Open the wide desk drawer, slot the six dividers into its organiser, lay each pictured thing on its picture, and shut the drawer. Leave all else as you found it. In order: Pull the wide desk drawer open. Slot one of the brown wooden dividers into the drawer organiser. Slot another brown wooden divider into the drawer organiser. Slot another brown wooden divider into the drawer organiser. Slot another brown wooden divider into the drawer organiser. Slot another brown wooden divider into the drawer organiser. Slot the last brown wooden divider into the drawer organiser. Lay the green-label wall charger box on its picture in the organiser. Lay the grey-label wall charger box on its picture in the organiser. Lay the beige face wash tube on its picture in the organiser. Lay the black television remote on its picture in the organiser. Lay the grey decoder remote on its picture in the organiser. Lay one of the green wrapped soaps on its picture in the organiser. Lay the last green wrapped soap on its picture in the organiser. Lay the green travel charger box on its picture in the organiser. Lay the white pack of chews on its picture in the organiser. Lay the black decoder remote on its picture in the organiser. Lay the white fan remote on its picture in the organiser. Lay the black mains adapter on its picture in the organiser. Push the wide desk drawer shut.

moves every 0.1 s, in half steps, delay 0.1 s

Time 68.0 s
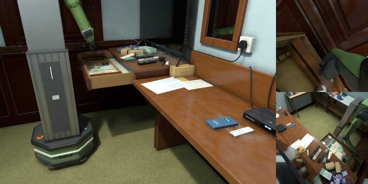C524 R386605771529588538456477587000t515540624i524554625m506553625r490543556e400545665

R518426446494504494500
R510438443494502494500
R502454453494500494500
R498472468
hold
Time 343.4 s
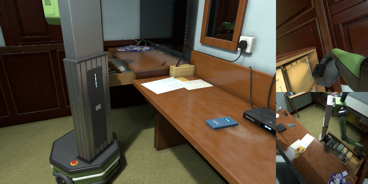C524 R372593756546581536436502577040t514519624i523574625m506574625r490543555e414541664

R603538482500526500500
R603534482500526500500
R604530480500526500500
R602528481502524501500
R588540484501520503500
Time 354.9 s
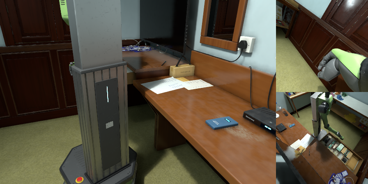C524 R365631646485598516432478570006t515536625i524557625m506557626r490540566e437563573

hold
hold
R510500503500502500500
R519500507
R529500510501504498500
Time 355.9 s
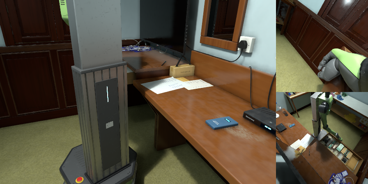C524 R378633651488598518437479575006t515536625i524557625m506557626r491541567e444564574

R588500531502512497500r499500499
R585500529501512498500
R583500528501512498500r499499498
R582500527501512498500
R583500528501512498500
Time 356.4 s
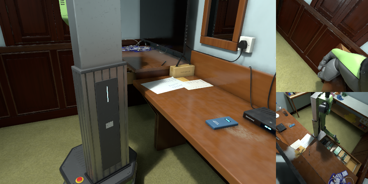C524 R402633661495598520445480581006t515536625i524557625m506557626r490541568e461565577

R586500527502512497500r500499497
R588500528502512497500
R588500528503512499500
R590500529503514499500
R592500529501514498500r501499497
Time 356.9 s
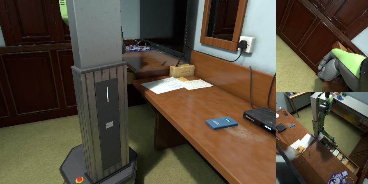C524 R420633668499597522452480585006t515536625i524557625m506557626r489541567e470563580

R594500530502512497500
R596500531504512498500
R596502531503514499500
R594502530503514499500r501499499
R584500526503512499500
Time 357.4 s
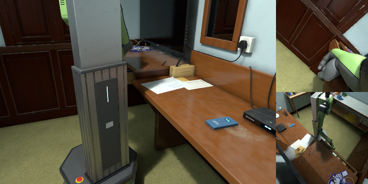C524 R441633676505597524459480589006t515536625i524557625m506557626r489540565e481560584

R570500520503510499500
R546500513r502500500
hold
R513500501499504502500
hold
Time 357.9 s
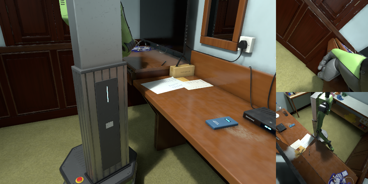C524 R451632680507596525462479590006t515536625i524557625m506557626r490540565e486557587

hold
Rr501500500
R515500502
R519502504r500500501
R520502505
R520502505499504502500
R520502505499504502500
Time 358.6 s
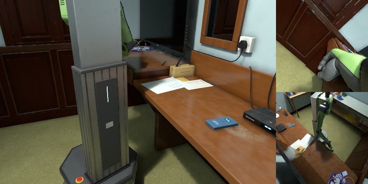C524 R452632680507596525463479590006t515536625i524557625m506557626r490540566e486557587

R520502505
R520502502
R518500501499504502500r501501501
R518502501
R519502504
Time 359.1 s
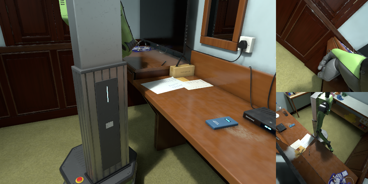C524 R455632681508596526464479591006t515536625i524557625m506557626r490540566e487556588

R519500504
R503500499500500500500
R501502498499502502500
Rr501502502
hold
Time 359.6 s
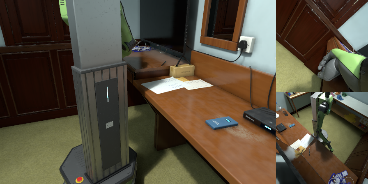C524 R456632682508596526464479591006t515536625i524557625m506557626r490539565e487556589

hold
R506502497
R505502496t500498500i500502500m500502500r500502502
R490504489498500503500t500497500i500503500m500503500
R467506481497498505500t500498500i500502500m500502500
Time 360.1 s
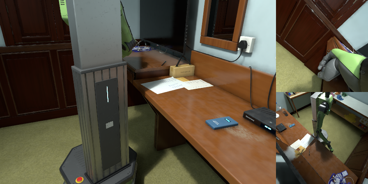C524 R455632682508596526465479591007t515536625i524557625m506557626r491540566e487556589

R436506467496494507500t500492500i500508500m500508500
R410502459496490507500t500498500i500502500m500502500r500499499
R401488459497490505500t500492500i500509500m500509500
R402474461498488503500t500499500i500501500m500501500
R411460466498490503500t500491500i500509500m500509500
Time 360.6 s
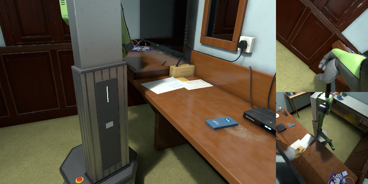C524 R439632674503597523460480589020t515529625i524564625m506564626r491541567e482560584

R421452468498492503500t500498500i500501500m500501500
R437452473499492502500t500491500i500509500m500509500
R459464478t500493500i500507500
R478480487499498502500
hold
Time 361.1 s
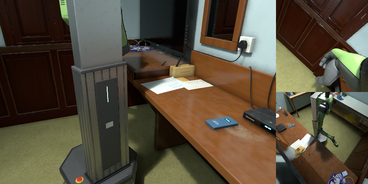C524 R421621667500597522454480586040t515520625i524575625m506575626r491541566e477563579

hold
hold
hold
hold
hold
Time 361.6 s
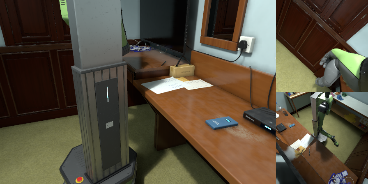C524 R420620666499598522454480586044t514517625i524577625m506576626r491541566e477563578

R498500499
hold
hold
hold
hold
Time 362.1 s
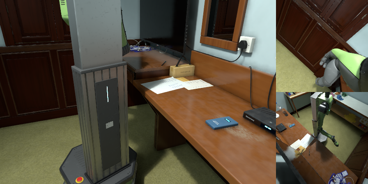C524 R420620666499598522454480586044t514517625i524577625m506576626r491541566e477563578

done
